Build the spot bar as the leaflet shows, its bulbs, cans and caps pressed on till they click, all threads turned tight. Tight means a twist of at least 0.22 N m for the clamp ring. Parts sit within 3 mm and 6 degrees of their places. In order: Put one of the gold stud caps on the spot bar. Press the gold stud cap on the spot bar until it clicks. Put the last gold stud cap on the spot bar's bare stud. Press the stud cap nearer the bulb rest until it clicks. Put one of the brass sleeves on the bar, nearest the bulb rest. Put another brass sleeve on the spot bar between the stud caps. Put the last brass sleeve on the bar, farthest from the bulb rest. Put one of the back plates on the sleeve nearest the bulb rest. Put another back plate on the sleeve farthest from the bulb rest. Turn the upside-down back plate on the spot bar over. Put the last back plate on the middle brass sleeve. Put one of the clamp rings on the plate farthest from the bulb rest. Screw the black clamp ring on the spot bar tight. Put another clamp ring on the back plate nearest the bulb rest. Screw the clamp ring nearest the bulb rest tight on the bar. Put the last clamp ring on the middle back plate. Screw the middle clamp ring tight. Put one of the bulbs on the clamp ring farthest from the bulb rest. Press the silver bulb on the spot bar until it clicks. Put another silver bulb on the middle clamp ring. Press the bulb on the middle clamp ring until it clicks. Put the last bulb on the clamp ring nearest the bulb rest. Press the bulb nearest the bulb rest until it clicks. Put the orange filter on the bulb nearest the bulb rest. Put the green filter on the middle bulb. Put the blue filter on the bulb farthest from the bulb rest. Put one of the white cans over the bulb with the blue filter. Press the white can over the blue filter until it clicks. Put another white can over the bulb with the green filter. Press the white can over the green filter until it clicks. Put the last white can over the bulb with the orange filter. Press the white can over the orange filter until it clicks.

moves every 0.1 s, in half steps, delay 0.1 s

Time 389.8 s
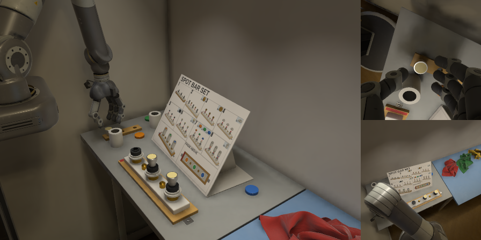C526 R419646542500600500559500581049t500463676i530534678m500535678r470534678e408483510

R502542499
R500536500
R500524500
hold
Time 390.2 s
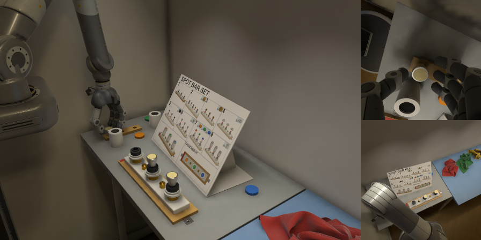C526 R419654542500600500559500581049t500463676i530534678m500535678r470534678e410489515

hold
hold
Rt500508500i500491500m500492500r500492500
Rt500512500i500488500m500488500r500488500
Rt500512500i500489500m500488500r500489500
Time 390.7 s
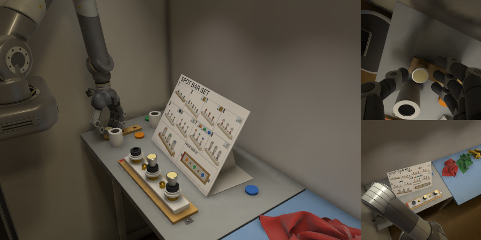C526 R419654542500600500559500581046t500464676i530533678m500534678r470533678e410490516

Rt500502500i500499500m500499500r500499500
Rt500504498i500499499m500499499r500499499
R500502500t500505498i500499499m500497499r500499499
hold
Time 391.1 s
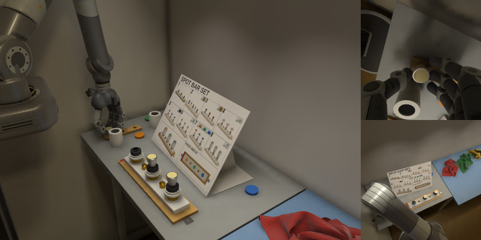C526 R419654542500600500559500581032t500472676i530525678m500527678r470525678e410490516

Rt500505499i500497500m500495499r500498500
hold
Ri500498500m500494499r500498500
hold
R500494500t500505499
